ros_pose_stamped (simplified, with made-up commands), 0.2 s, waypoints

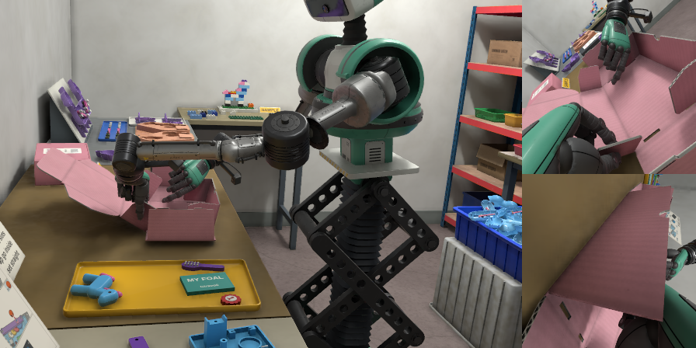R 509 -85 34, 82 -14 -56, 14 99 -5, 49, tips 16 3 124, 15 91 126, 6 43 74, -10 40 66, -21 39 60. L 581 146 55, 0 -15 -99, 9 98 -15, 0, tips 17 -42 124, 22 -54 124, 5 -43 64, -10 -37 59, -21 -38 54. Base. Camera 546 1434 495, -18 -95 -25, -98 17 6
right_pose: {position: {x: 0.5086, y: -0.0853, z: 0.0338}, orientation: {x: 0.048, y: 0.882, z: -0.055, w: 0.465}}
right_gripper: {position: 0.0489}
right_thumb: {thumb_x: 0.0161, thumb_y: 0.0030, thumb_z: 0.1240}
right_index: {index_x: 0.0153, index_y: 0.0905, index_z: 0.1256}
right_middle: {middle_x: 0.0063, middle_y: 0.0434, middle_z: 0.0744}
right_ring: {ring_x: -0.0101, ring_y: 0.0400, ring_z: 0.0661}
right_little: {little_x: -0.0213, little_y: 0.0389, little_z: 0.0597}
left_pose: {position: {x: 0.5805, y: 0.1465, z: 0.0554}, orientation: {x: 0.044, y: 0.996, z: -0.077, w: 0.002}}
left_gripper: {position: 0.0000}
left_thumb: {thumb_x: 0.0171, thumb_y: -0.0420, thumb_z: 0.1236}
left_index: {index_x: 0.0219, index_y: -0.0543, index_z: 0.1243}
left_middle: {middle_x: 0.0050, middle_y: -0.0428, middle_z: 0.0645}
left_ring: {ring_x: -0.0097, ring_y: -0.0374, ring_z: 0.0587}
left_little: {little_x: -0.0211, little_y: -0.0378, little_z: 0.0541}
base: {forward: 0.0000, left: 0.0000, turn_left: 0.000}

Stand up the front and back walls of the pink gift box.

right_pose: {position: {x: 0.5090, y: -0.0855, z: 0.0310}, orientation: {x: 0.048, y: 0.880, z: -0.057, w: 0.469}}
right_gripper: {position: 0.0484}
right_thumb: {thumb_x: 0.0157, thumb_y: 0.0035, thumb_z: 0.1242}
right_index: {index_x: 0.0152, index_y: 0.0911, index_z: 0.1256}
right_middle: {middle_x: 0.0063, middle_y: 0.0434, middle_z: 0.0740}
right_ring: {ring_x: -0.0101, ring_y: 0.0400, ring_z: 0.0656}
right_little: {little_x: -0.0210, little_y: 0.0388, little_z: 0.0597}
left_pose: {position: {x: 0.5773, y: 0.1449, z: 0.0550}, orientation: {x: 0.037, y: 0.997, z: -0.060, w: 0.037}}
left_thumb: {thumb_x: 0.0184, thumb_y: -0.0591, thumb_z: 0.1164}
left_index: {index_x: 0.0201, index_y: -0.0422, index_z: 0.1193}
left_middle: {middle_x: 0.0061, middle_y: -0.0413, middle_z: 0.0679}
left_ring: {ring_x: -0.0098, ring_y: -0.0374, ring_z: 0.0585}
left_little: {little_x: -0.0213, little_y: -0.0378, little_z: 0.0549}
base: {forward: 0.0000, left: -0.0001, turn_left: 0.000}
